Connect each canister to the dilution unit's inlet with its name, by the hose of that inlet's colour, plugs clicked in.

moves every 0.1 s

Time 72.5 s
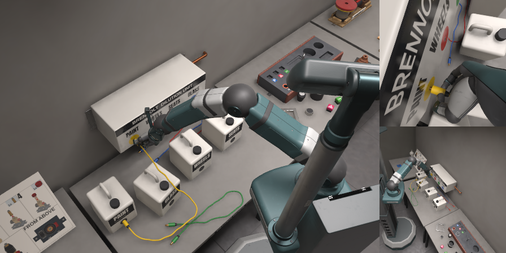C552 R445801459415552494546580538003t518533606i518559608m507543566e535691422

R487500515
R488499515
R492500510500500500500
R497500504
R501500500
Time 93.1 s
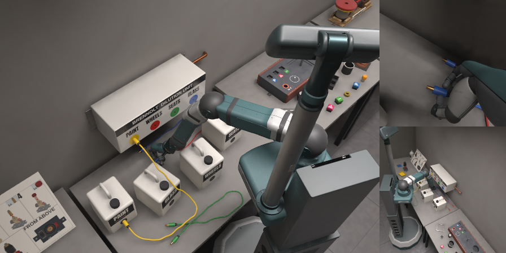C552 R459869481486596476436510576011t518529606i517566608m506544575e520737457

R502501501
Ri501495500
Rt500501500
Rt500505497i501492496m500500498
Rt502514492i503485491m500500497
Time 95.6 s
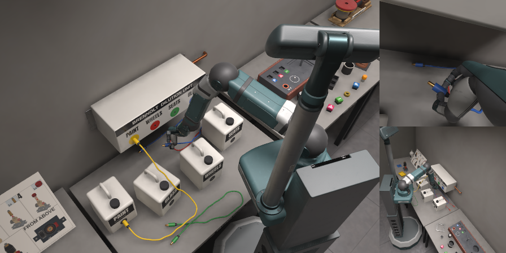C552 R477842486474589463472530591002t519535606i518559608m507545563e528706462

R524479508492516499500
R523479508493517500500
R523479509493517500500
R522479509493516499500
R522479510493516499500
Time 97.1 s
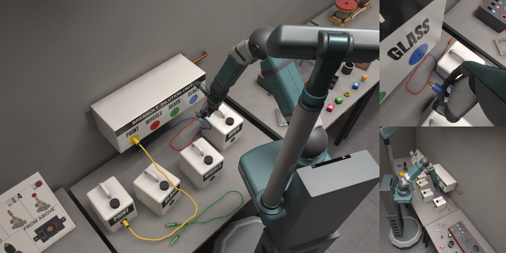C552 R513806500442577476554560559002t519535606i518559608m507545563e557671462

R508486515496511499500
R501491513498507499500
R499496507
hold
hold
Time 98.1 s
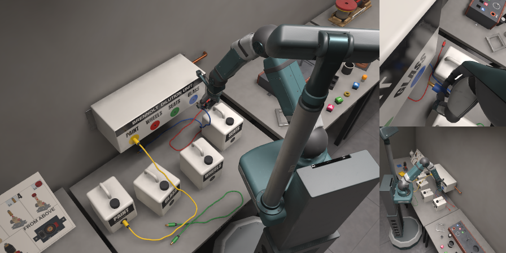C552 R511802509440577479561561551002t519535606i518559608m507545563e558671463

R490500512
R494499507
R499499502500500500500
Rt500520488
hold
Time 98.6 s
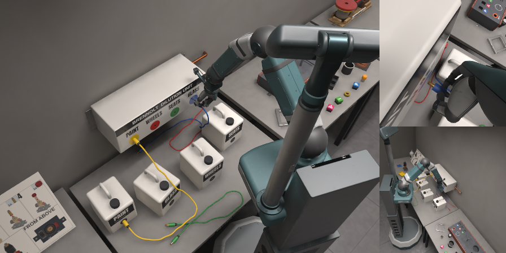C552 R509802511440577479561561551002t519535606i518559608m506545563e557673464

R500500500
R499500501
R498500502
R497500503
R497500504
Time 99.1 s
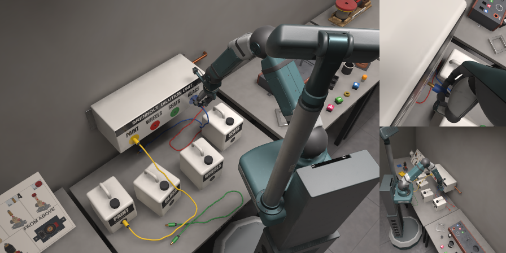C552 R508802512440577479561561551002t518535606i518559608m507545563e557673465

R497499505
R497499506
R496499506
R499500500500500500500
hold
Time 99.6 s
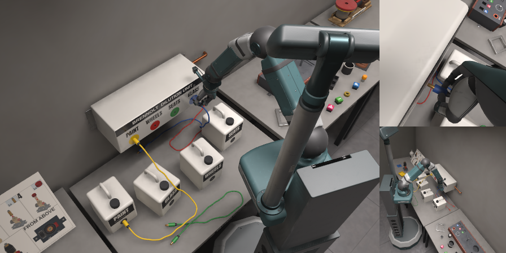C552 R508802513440577479561561550002t516535606i518559608m507545563e557674465

hold
hold
hold
hold
R502499497
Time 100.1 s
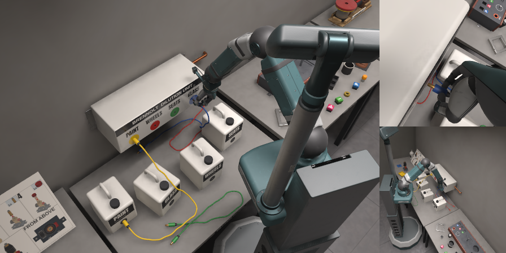C552 R508802513440577479561561550002t516535606i518559608m507545563e557674465

R505499494
hold
R500500500
hold
hold
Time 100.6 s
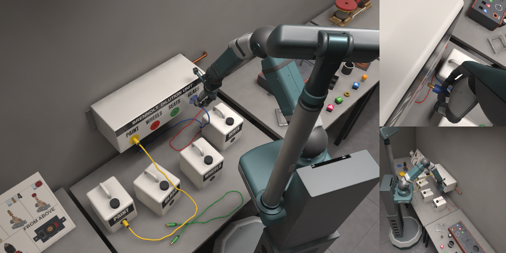C552 R509802512440577479561561550002t517535606i518559608m507545563e557673464

hold
hold
R501500502
R501500504500501500500
R501500505
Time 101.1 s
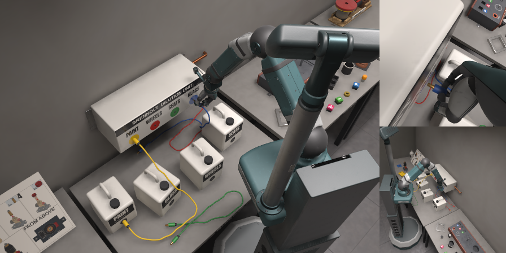C552 R509802513440577480562561550002t517535606i518559608m507545563e557673465

R499499504
R497499504
R496500504
R496500504
R497499503
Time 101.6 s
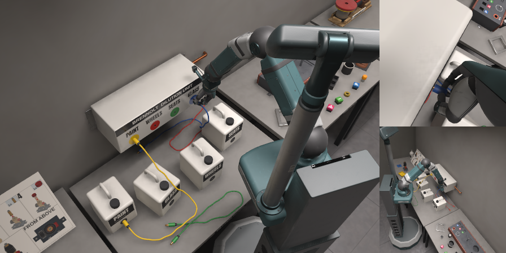C552 R508802514440577480562561550002t516535606i518559608m507545563e557674466

hold
hold
hold
R500499500500502500500
R498500501499505500500
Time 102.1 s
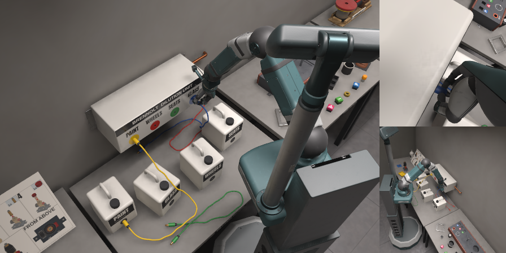C552 R507802515439577481563561548002t516535606i518559608m507545563e557674466

R492500508
R487499515
R488499514t505519488
R492499509501500501500t506520487i505479486
R496499504
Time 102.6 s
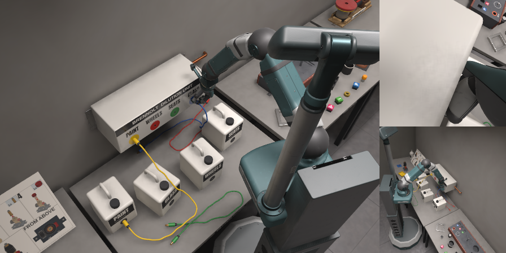C552 R506802516439577481564562546002t514535606i518559608m507545563e555676467

R500499500
R501499499
hold
hold
R500500501500500500500
R500500500
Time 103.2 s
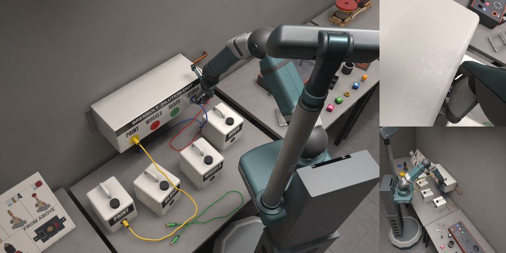C552 R506802516439577482564562546002t516535606i518559608m507545563e556675466

hold
hold
Rt502516491i503484490
Rt501506497i501494497
Rt500499500i500501500
Rt500496501i499503500
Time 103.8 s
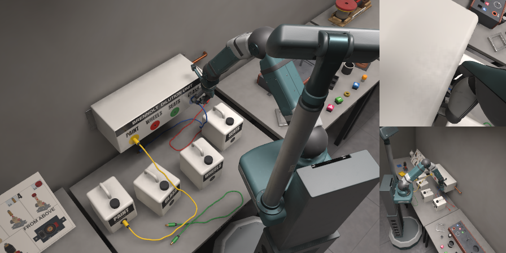C552 R506802516439577482564562546004t517533606i518561608m507545563e556675466

R500500500t500495501i499504500
Rt499490500i498510499m500499505
Rt500492499m500498507
Rt500496499i499505499m500498508
Rm500500506
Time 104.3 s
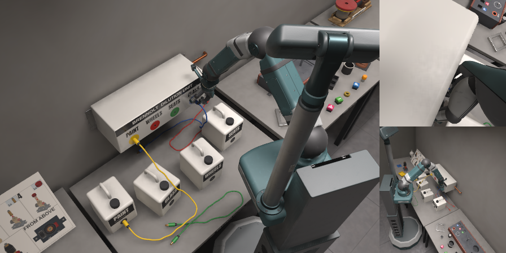C552 R506802516439577482564562546018t516524606i517571607m507543571e556675466

Ri500499500m500501504
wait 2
Rm500500501
hold
R501499500
R503495501500501500500
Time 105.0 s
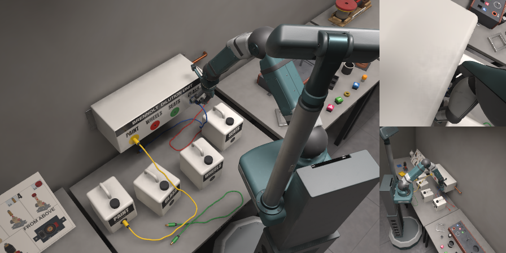C552 R506801516439577482564562546018t517524606i517570607m506544574e556675466

R507489502
R513478503500502500500
R516471504500504500500
R512480503
hold
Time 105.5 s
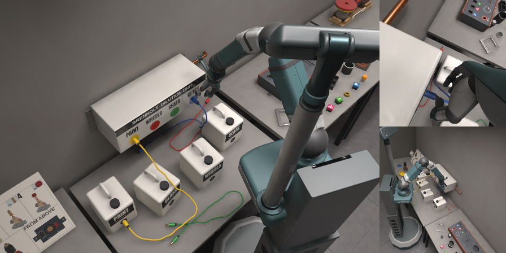C552 R512791517438577485565562543018t517524606i517570607m506544574e562668462

hold
hold
R504492491502497501500
R508486481504493502500
R504491472505489502500
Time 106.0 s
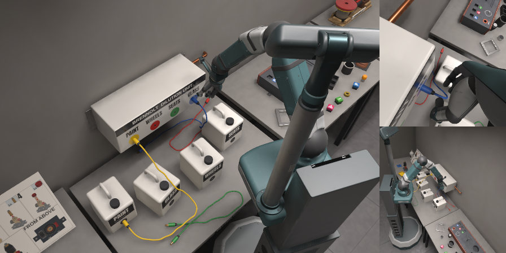C552 R514788512438576483561561550018t517524606i517570607m506544574e565665458

R496501466506485502500
R490508466506484502500
R488511468506484502500
R486512471506483502500
R483514474506483502500
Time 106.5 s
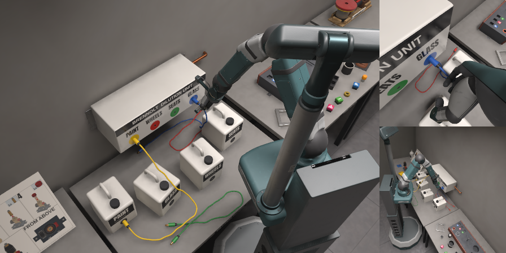C552 R508793495442577474540555573018t517524606i517570607m506544574e563662452

R480519478506484502500
R478524482507484502500
R476531486508484502500
R475537490508485503500
R475541493509485503500
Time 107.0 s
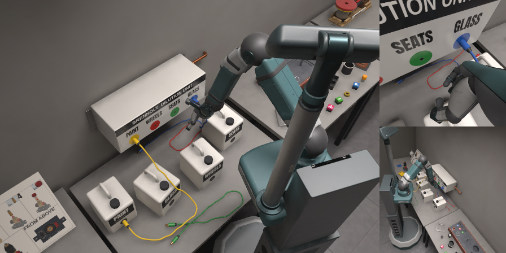C552 R496809487448579468513545589018t517524606i517570607m506544574e549673456

R473543495509486503500
R471542496508486502500
R468540497508486501500
R464537497507486501500
R462535499507486501500
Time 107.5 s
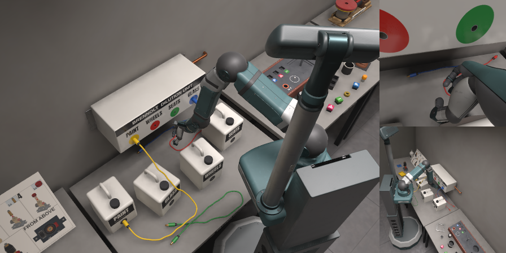C552 R481830485454582466489533594018t517524606i517570607m506544574e533694460

R461533503508486501500
R460531508509487501500
R462530514509489503500
R465531520510491505500
R468531524511493506500
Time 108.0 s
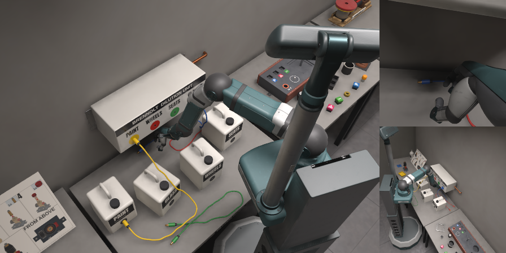C552 R458849491458586472465514593018t517524606i517570607m506544574e524718461

R469531525511493506500
R472529520509495505500
R476524514507496504500
R486514509
hold
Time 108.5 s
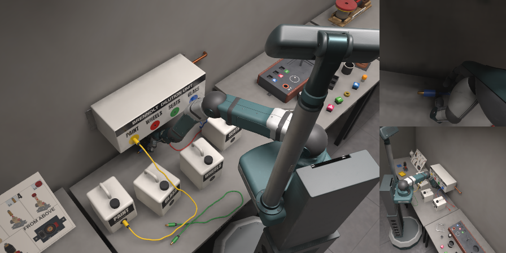C552 R446861498455587479457500591018t517524606i517570607m506544574e523741461

hold
hold
hold
R500500500
R494504500t500502500i500498500
R484511500500499500500t501507498i501493497m500500498
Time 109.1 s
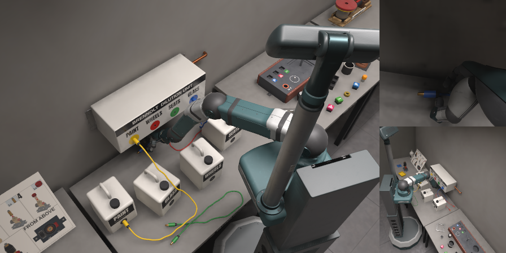C552 R444862499455587479458500591016t517525606i517569607m506544574e523743461

R481516499500498500500t501503499i501497499m499500500
R486519498t501509497i501492497m500500498
R493515499500499501500t500499501i500500501m500500501
R498507499t500504499i500495499m500500498
R500502500t500495502i499504502m500500502
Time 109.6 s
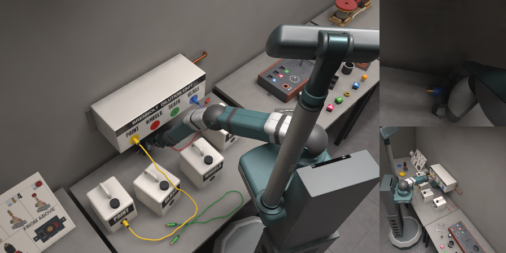C552 R439869498455587478456500590008t517531605i518563606m506543573e524755458

hold
Rt500496502m500500502
hold
R500500500500500500500
hold
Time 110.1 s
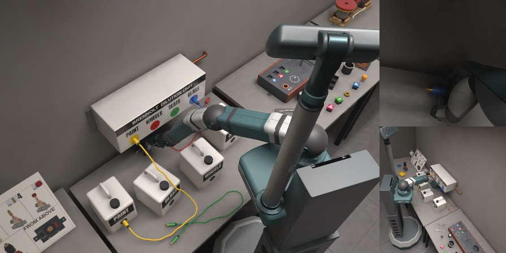C552 R439869498455587478456500590013t517527607i517566607m506543574e524756458

hold
hold
Rt500505500i500496501
hold
Ri500495500
Rt500502500i501494500
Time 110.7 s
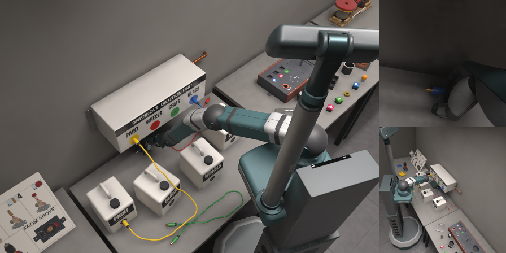C552 R439869498455587478456500590006t517532607i518563608m506543574e524756458

Ri500499500
Rt500501498i501495498
Rt502512493i503487492m500500497
Rt502520488i504480487
R499500500t503522487i504480487m500500497
